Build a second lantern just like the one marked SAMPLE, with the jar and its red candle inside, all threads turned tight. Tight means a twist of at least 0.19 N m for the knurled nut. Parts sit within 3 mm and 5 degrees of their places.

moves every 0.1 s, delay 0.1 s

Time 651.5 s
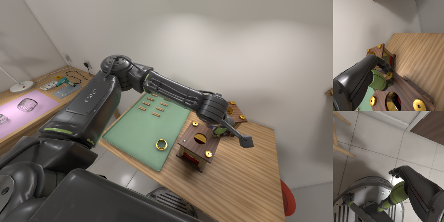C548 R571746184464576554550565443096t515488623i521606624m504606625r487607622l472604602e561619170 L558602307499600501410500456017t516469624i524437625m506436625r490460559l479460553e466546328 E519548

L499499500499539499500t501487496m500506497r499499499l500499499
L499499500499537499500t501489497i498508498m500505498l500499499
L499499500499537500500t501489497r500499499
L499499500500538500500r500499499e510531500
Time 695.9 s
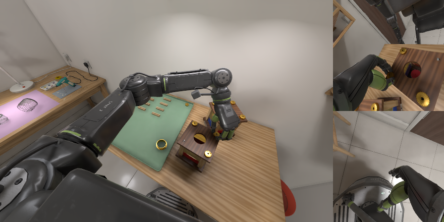C548 R571746184464576554550565443096t515488623i521606624m504606625r487607622l472604602e561619169 L557602307500600499466501594015t519467624i523437625m506436625r490458556l478459551e478560325 E519548

Lt496471487
L498499501500501500500
Lt495472488i498513495
hold
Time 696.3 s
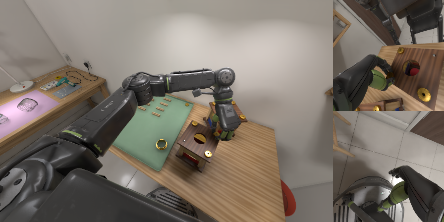C548 R571746184464576554550565443096t515488623i521606624m504606625r487607622l472604602e561619169 L557602307500600500472500596015t519467623i524438625m506436625r490457556l478458551e480559325 E519548

Lt496480492i499510497m500512495
Lt498493498i500503499m500504499
Lt500501500i500499500m500499500
Lt500503500i499497500m500497500
Lt500505500i499495500m500495500
Lt497508500i500493500m501494499r500502504l501502504
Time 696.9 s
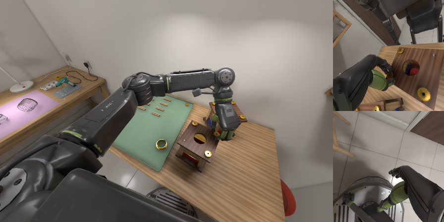C548 R571746184464576554550565443096t515488623i521606624m504606625r487607622l472604602e561619169 L557602308500600500472500596019t519469624i524435625m505434626r490457556l478458551e480559325 E519548

Lr500501504l500501503
Lt497504501i500498501m501499500r500502507l501502506
Li500501500r500500504l500501503
Lr500500503l500500503
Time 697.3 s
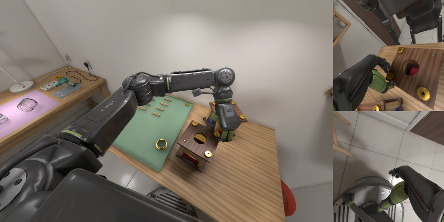C548 R571745184464576554550565443096t515488623i521606624m504606625r487607622l472604602e561619169 L557602308500600500473500596033t517476624i524429625m506428625r490459560l478460554e481559324 E519548

Lm500501500r500500502l500500502
Lr500500502
Lt499500500
L499499500500497500500r500500502l501500501
L499500500500484500500
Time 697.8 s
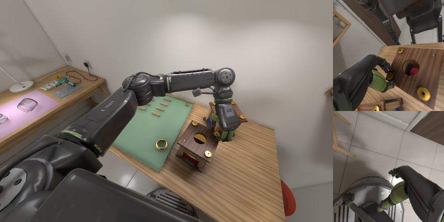C548 R571746184464576554550565443096t515488623i521606624m504606625r487607622l472604602e561619169 L557602308500600500473500596031t516477625i524431625m506430625r490459564l478460558e481559324 E519548

L499500500500472500500r500501501
L498499500500474500500l500501501
L498499500500482500500
L500499499500491500500e492496502
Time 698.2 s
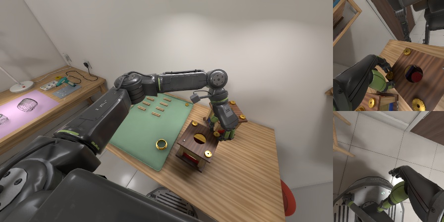C548 R571745184464576554550565443096t515488623i521606624m504606625r487607622l472604602e561619169 L557602308500600500444500583031t515477625i524431625m506430625r490460566l479461559e473560327 E519548

hold
hold
hold
L498499501
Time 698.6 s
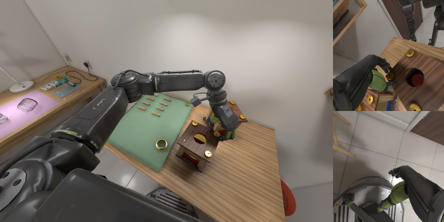C548 R571745184464576554550565443096t515488623i521606624m504606625r487607622l472604602e561619169 L557602307499600500438500578031t515477625i524431625m506430625r490460566l478461560e471559327 E519548

hold
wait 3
Lt500494500i500505500m500505500
L498499499i500509500
Lt500494500i500504500m500505500
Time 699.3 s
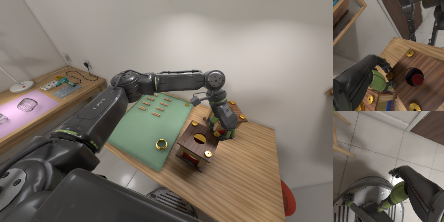C548 R571745184464576554550565443096t515488623i521606624m504606625r487607622l472604602e561619169 L557602307499600500438500578030t515476625i524431625m506431625r490460566l478461560e471559327 E519548

Lt500495500i500505500m500501500
L499500501t500496499i499502500m500503499
Lt502480493i498510497m499510496r500500498l501499498
Lt504467485i497517493m499518492r500500497
Lt503474489i498515494m499514494l501499497
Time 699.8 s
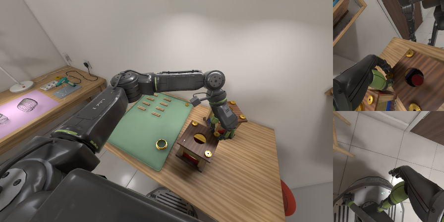C548 R571745184464576554550565443096t515488623i521606624m504606625r487607622l472604602e561619169 L557602307499600500438500579018t515469624i524437626m506434625r490460566l478461559e471559328 E519548

Lt502476490i498514495r500500497
L499499500500505499500r500500497l501500498
L499499500500511499500m500512495l500500498
L499499501500513500500t502477491i498513496r500500497l500500498
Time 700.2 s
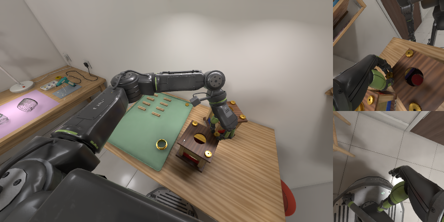C548 R571745184464576554550565443096t515488623i521606624m504606625r487607622l472604602e561619169 L557602307500600500441500580016t515467624i524438625m505436625r490460562l479460556e471559327 E519548

L499499500500513500500
L499499500500513500500t500476490i497514495m501513494r500499497l500499498
L499499500500513500500t500473488i497515494m501514494l500499498
L499499500500513500500t499471487i497516494m501515494r500499498l500499498
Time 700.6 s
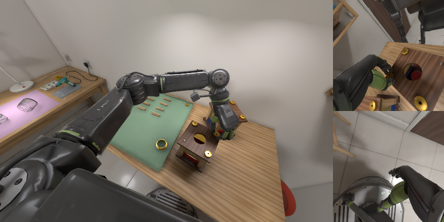C548 R571745184464576554550565443096t515488623i521606624m504606625r487607622l472604602e561619169 L557602307500600500457500590015t518467624i524438625m505436625r490460559l479460554e476560326 E519548

L499499500500512500500t499470486i497517493m500516493r500499498l500499498
L499498500500507500500t498470486
L499498500500503500500t497470486r500499499
hold
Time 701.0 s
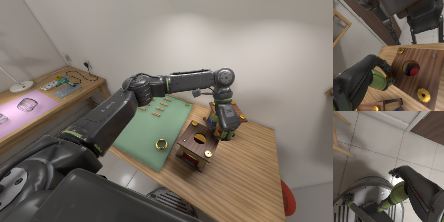C548 R571745184464576554550565443096t515488623i521606624m504606625r487607622l472604602e561619169 L557602307500600500472500596014t519467624i523438625m506436625r490458557l478458551e480560324 E519548

Lt495471487i499516494m500515493r500499499
hold
Lt494472487i498515494m500514493
Lt494473488i497513495m500514494
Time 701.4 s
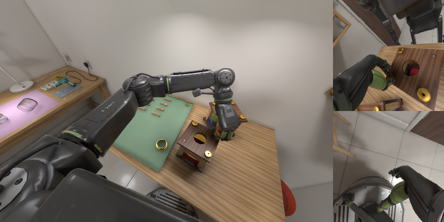C548 R571745184464576554550565443096t515488623i521606624m504606625r487607622l472604602e561619169 L557602307500600500473500596014t519467624i524439625m505436625r490457556l478458551e481560324 E519548

Lt493474489m500513494
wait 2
Lt496487496i499506498m500507498
Lt501500500i500500501m500501500
Lt500502500i500498500m500498500
Lt500503500i500496500m500496500
Lt498507500i500494500m500493500r500501502l500501501
Lt496508500i500493500m501494500r500502506l500500503
Lt496505500i500496500m501498500r500501505l500501503
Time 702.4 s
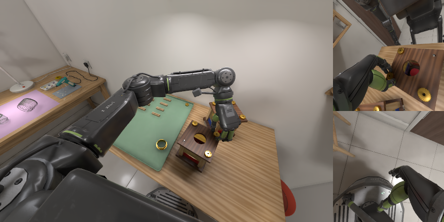C548 R571745184464576554550565443096t515488623i521606624m504606625r487607622l472604602e561619169 L557602307500600500473500596026t519473624i524433625m505430625r490458557l478459552e481560324 E519548

L499499500m501501500r500501503l501502506
Lr500500502
Lr500500502l500500503
Lr500500502l500500502
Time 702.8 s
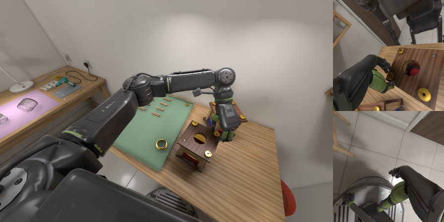C548 R571745184464576554550565443096t515488623i521606624m504606625r487607622l472604602e561619169 L557602307500600500473500596031t515477624i524430625m506430625r490459562l478461558e481560324 E519548

Lr500500502
Lr500500502
Lr500500502l501500501
Lr500500502
L498500500
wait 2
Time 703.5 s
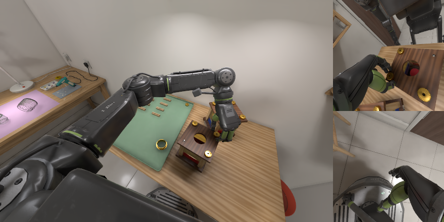C548 R571745184464576554550565443096t515488623i521606624m504606625r487607622l472604602e561619169 L557602307500600500473500596031t515477624i524430625m506430625r490459566l479461560e481560324 E519548

hold
L499500500500484500500e485496505
L499500500500469500500
L498499500500472500500
L498499500500482500500
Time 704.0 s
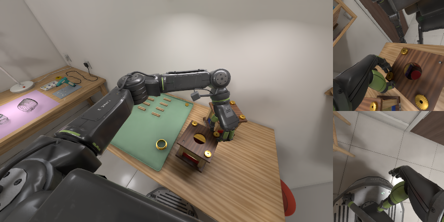C548 R571746184464576554550565443096t515488623i521606624m504606625r487607622l472604602e561619170 L557603307500600500452500588031t515477624i524430625m506430625r490459566l479461560e474560326 E519548

L500498500500492500500
hold
hold
hold
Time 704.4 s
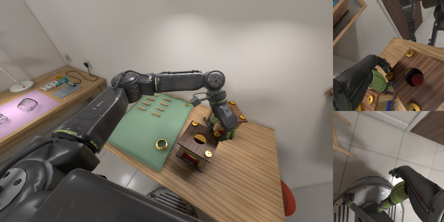C548 R571746184464576554550565443096t515488623i521606624m504606625r487607622l472604602e561619170 L557602307499600500438500578031t515477624i524430625m506430625r490459566l479461560e471559327 E519548

hold
L499500499
Lt500495500i500505500m500505500
Lt500490500
Li500505500m500505500
L499499500t500496500i500505500m500505500
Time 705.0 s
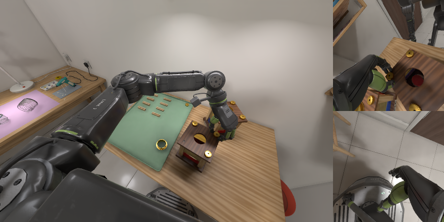C548 R571746184464576554550565443096t515488623i521606624m504606625r487607622l472604602e561619170 L557603307500600500438500579024t515472624i524434625m506434625r490459566l479461560e471559327 E519548

Lt500502500i500505500m500500499
Lt501484495i499507498m500508497r500500499l500500499
Lt503468487i497513495m499515493r500500497l500500497
Lt504463483i497515493m499517492
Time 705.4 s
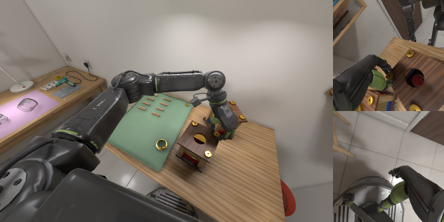C548 R571746184464576554550565443096t515488623i521606624m504606625r487607622l472604602e561619170 L557603307499600500438500579018t515470624i524438625m506436625r490459565l479461559e471559327 E519548

Lt503471488i498512495m499513494r500500497
L499499500500505499500r500500497l501499498
L500499499500510499500t503473489i498512496m500513495l501499498
L500499499500513500500t503474490i498511496r500500497l501499498
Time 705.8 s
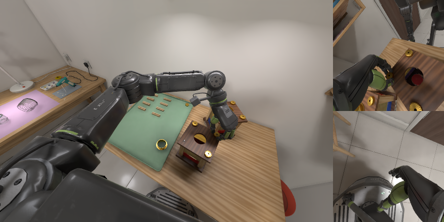C548 R571746184464576554550565443096t515488623i521606624m504606625r487607622l472604602e561619170 L557603307500600500442500582016t516468624i524438625m505436625r490459561l479460556e471560327 E519548

L500499499500513500500t502473489i498512496l500500498
L499499499500513500500t501470487i497513495m500514494r500500497l500500498
L499499499500513500500t500468485i497515494m500514493l500500498
L499499499500513500500t500467485m500515493r499499498l500500498
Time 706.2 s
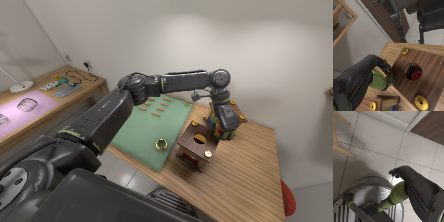C548 R571746184464576554550565443096t515488623i521606624m504606625r487607622l472604602e561619169 L557603307500600500459500591016t518468624i523438625m505437625r491459558l479460553e476561326 E519548

L499498499500513500500t499468485l500499498e513497496
L499498499500508500500t498468485
Lt497468485r500499499l500499499
hold
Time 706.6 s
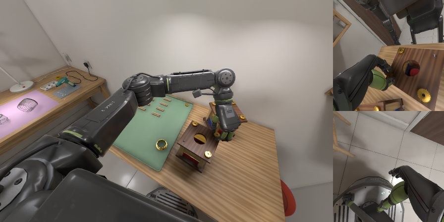C548 R571746184464576554550565443096t515488623i521606624m504606625r487607622l472604602e561619170 L557603307500600500472500596014t520467624i523438624m505437624r490459557l478459551e481560324 E519548

Lt496469486r500499499
Lt497476490i499511496m501511495
Lt498492498i500504499m500504499
Lt500501500i500499500m500499500
Lt500503500i499497500m500497500r500501500
L499499500t500504500i499495500m500495500
Lt497507500i500492500m501493500r500501502l500501504
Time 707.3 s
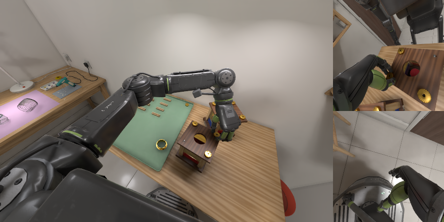C548 R571746184464576554550565443096t515488623i521606624m504606625r487607622l472604602e561619170 L557603307500600500472500596019t520470624i524437625m505435625r490458556l478458551e481560324 E519548

Lt496506500i500495500m501496500r500501506l500501503
Lt496504500r500501505l501502506
Li500500501l500501503
Lr500500502l500500503
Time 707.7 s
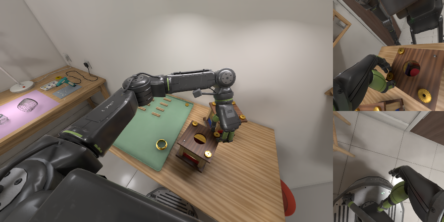C548 R571746184464576554550565443096t515488623i521606624m504606625r487607622l472604602e561619170 L557603307500600500472500596031t516476624i523430625m506430625r490460561l478460555e481560324 E519548

Lr500500502l500500502
Lr500500502
Lr500500502
L499497500r500500502l501500501
L499488500r500500502
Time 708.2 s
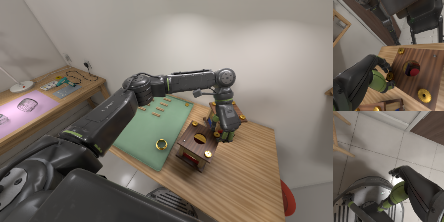C548 R571746184464576554550565443096t515488623i521606624m504606625r487607622l472604602e561619170 L557603307500600500472500596032t516477624i523430626m506430625r490460564l478461558e481560324 E519548

L499479502500499500500t499502500i500497499m501498500
L499479508500492500500i500497500l500500501
L499485514500485500500e489489505
L499490517500482500500t500501500
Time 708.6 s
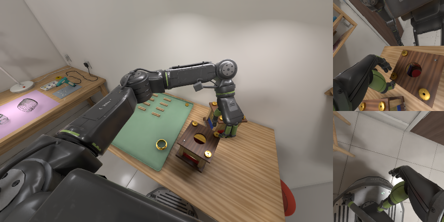C548 R571746184464576554550565443096t515488623i521606624m504606625r487607622l472604602e561619170 L557595309500600500465500594035t515478624i523428625m507428625r490460566l479461559e480557325 E519548

L500493517500481500500
L500495517500481500500
L500496517500481500500
L499496516500481500500
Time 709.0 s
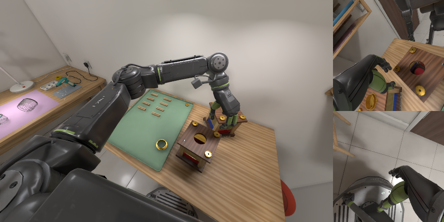C548 R571746184464576554550565443096t515488623i521606624m504606625r487607622l472604602e561619170 L558592317500600500440500580036t515479624i523427626m507428625r490460566l479461560e474554327 E519548

L498497517500481500500
L498497517500482500500e486493503
L498498518501482500500
L498498518501481500500
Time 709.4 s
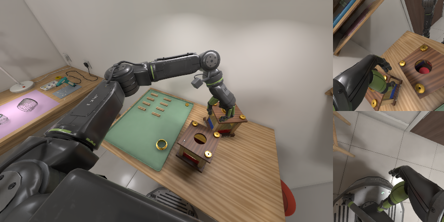C548 R571746184464576554550565443096t515488623i521606624m504606625r487607622l472604602e561619170 L558591324499600500419500559036t515479624i523427626m507428625r490460566l479461560e469552328 E519548

L498499517500481499500
L498498518500481499500
L497499517500482500500
L497500518500482500500e490491500
